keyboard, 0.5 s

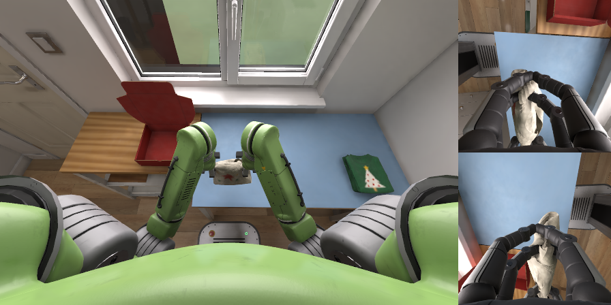R 75 583 264, 0 98 20, 0 20 -98, 0, tips 18 -2 147, 18 6 148, -18 25 145, -18 5 142. L -78 584 263, 0 98 21, 0 -21 98, 0, tips 18 1 147, 18 -8 148, -18 -26 144, -18 -6 143. Base. Head 0 62. Camera 859, 0 88 47, 100 0 0

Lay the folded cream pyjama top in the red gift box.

B 0 22 -0.1
